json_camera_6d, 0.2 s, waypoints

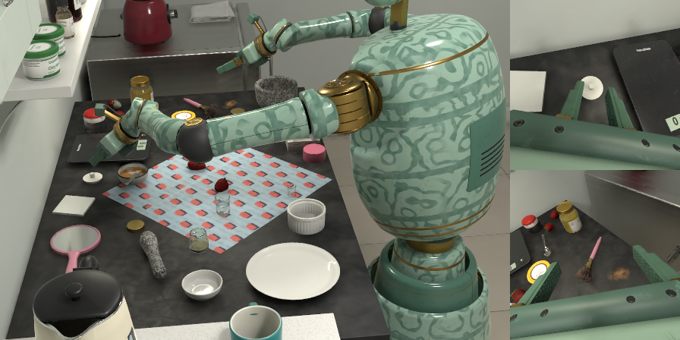R -71 -320 2292, -74 28 62, 46 -47 76, 110. L -402 -33 1993, -63 48 61, 41 -46 79, 34. Base. Camera 1016, -3 -87 -49
{"right": {"position": [-0.071, -0.320, 2.292], "rotation": [-0.499, -0.838, -0.221, 0.455, -0.470, 0.756], "gripper": 0.110}, "left": {"position": [-0.402, -0.033, 1.993], "rotation": [-0.657, -0.748, -0.095, 0.412, -0.461, 0.786], "gripper": 0.034}, "base": [0.000, 0.000, 0.000]}

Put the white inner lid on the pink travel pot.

{"right": {"position": [-0.071, -0.319, 2.292], "rotation": [-0.499, -0.838, -0.221, 0.455, -0.471, 0.756], "gripper": 0.110}, "left": {"position": [-0.413, -0.016, 2.007], "rotation": [-0.656, -0.749, -0.094, 0.413, -0.460, 0.786], "gripper": 0.034}, "base": [0.000, 0.000, 0.000]}
